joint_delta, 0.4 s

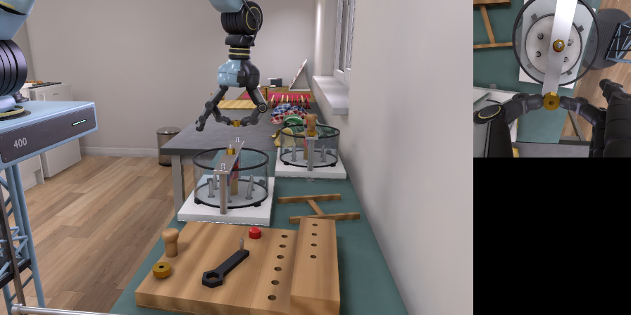R joints -1 33 40 113 -26 48 -135, 542 314 192, -7 -2 -100, -98 -17 7, 24, tips 0 -26 157, 30 96 176, 0 21 159, -30 103 174. Torso joints 528. Camera 731 -689 406, -18 94 -29, 98 18 -1

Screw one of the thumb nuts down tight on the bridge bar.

R459530481489479479511486t500508497i500500500m500487494r500505496
